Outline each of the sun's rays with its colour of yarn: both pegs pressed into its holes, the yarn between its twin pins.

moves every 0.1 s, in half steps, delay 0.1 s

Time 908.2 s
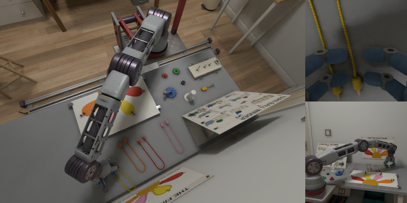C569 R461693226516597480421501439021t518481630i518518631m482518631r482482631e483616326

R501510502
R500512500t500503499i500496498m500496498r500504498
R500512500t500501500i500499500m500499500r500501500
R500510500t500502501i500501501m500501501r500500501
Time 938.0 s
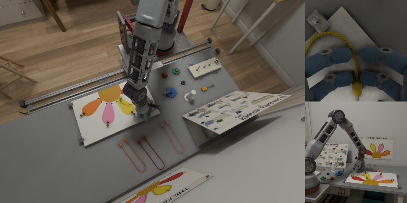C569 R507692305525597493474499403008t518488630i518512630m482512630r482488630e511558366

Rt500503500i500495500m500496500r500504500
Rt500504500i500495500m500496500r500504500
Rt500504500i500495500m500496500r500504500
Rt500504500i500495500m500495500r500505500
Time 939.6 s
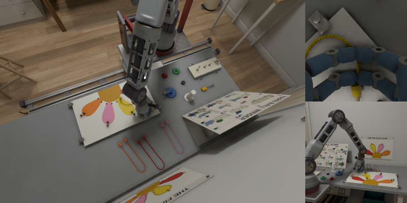C569 R507691305526596493475500403000t518494631i518505632m482507631r482493631e511557366

R495412513495488476500
R491394524495486469500
R490388531496484467500
R488390536496484467500
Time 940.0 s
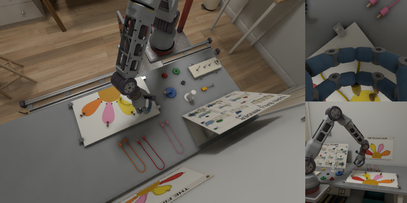C569 R507672308543590492482500402000t518494632i518505632m482507631r482493631e509552375

R489392538496484469500
R487390539498486468500
R487392539498488468500
R485394535499502470500
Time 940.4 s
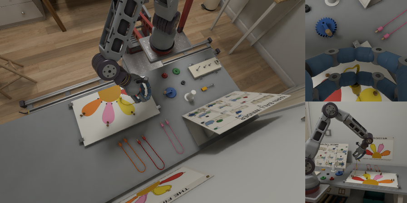C569 R505649316562578495493500400000t518494632i518505632m482507631r482493631e507547386

R489396534499528478500
R490402531498550486500
R490406531498560490500
R487410530498564492500
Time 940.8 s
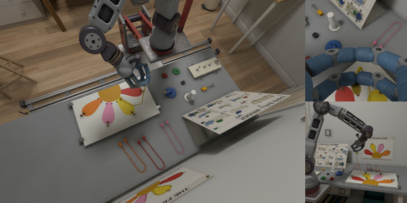C569 R503628322570569478471499404000t518494632i518505632m482507631r482493631e509542399

R487410530498564492500
R488420527497560495500
R491438519496552495500
R496468511496538495500
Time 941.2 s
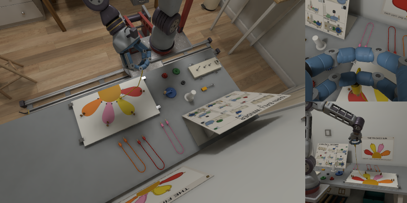C569 R500611327556565449433500426000t518494632i518505632m482507631r482493631e524536420

R502508495497522497500
R509548481497510497500
R514578469496502495500
R515584466496500495500
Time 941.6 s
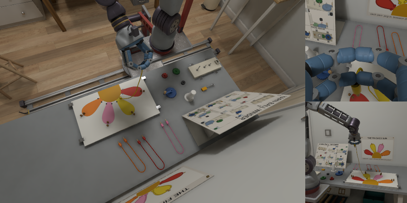C569 R501614325550562440423500437000t518494632i518505632m482507631r482493631e529535426

R512570473
R508544483497500499500
hold
R502504499
